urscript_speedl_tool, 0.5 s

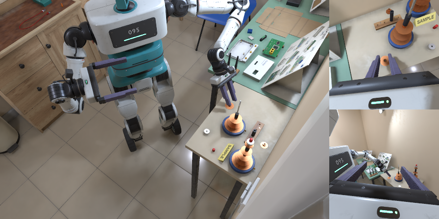R -190 678 641, 94 7 33, 30 24 -92, 128. L 256 1027 754, 33 86 -39, -76 0 -64, 31. Base. Camera 1074, -6 82 57, 100 8 0

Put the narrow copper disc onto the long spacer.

speedl(in_tool([0.000, 0.000, 0.000, 0.00, 0.00, 0.00]), a=5) # right
rq_move(0) # right
speedl(in_tool([-0.026, 0.002, 0.044, 0.00, 0.00, 0.01]), a=5) # left
rq_move(194) # left
set_base([0.000, 0.000, 0.000])
